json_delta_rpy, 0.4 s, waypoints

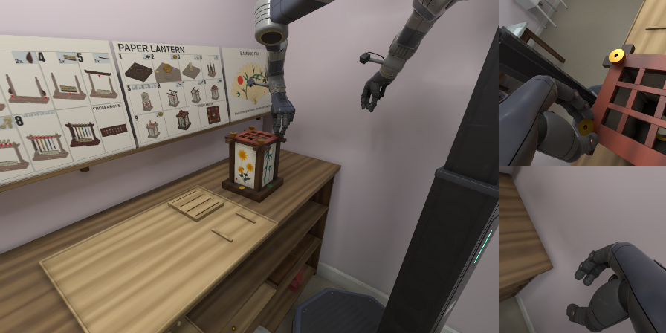R 303 -199 328, 0 0 -100, 83 -56 0, 34, tips 15 23 125, 24 71 126, 6 71 125, -10 40 67, -21 39 60. L 454 112 233, 0 0 -100, 96 -28 0, 19, tips 17 -28 124, 24 -60 126, 6 -64 126, -10 -43 56, -22 -42 51. Base. Camera -256 693 498, 76 -49 -41, -53 -85 3

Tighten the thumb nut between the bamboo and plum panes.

{"right": {"position": {"x": 0.1, "y": -0.7, "z": -0.2}, "thumb": {"thumb_x": 0.1, "thumb_y": 0.3, "thumb_z": 0.0}, "index": {"index_x": 0.0, "index_y": -0.4, "index_z": 0.0}, "middle": {"middle_x": 0.0, "middle_y": -0.4, "middle_z": 0.0}, "ring": {"ring_x": -0.1, "ring_y": 0.8, "ring_z": -0.5}, "little": {"little_x": -0.1, "little_y": -0.1, "little_z": -0.2}}, "left": {"position": {"x": -0.3, "y": -0.6, "z": -1.3}, "rotation": {"roll": 0.3, "pitch": 0.0, "yaw": 41.2}, "grip": 0.39, "thumb": {"thumb_x": -1.1, "thumb_y": 7.5, "thumb_z": -0.1}, "index": {"index_x": -0.4, "index_y": -12.6, "index_z": -0.4}, "middle": {"middle_x": 0.0, "middle_y": -6.6, "middle_z": -0.2}, "ring": {"ring_x": 0.5, "ring_y": 2.7, "ring_z": 4.6}, "little": {"little_x": 0.5, "little_y": 1.6, "little_z": 3.1}}, "base": {"forward": 0.0, "left": 0.1, "turn_left": 0.0}}
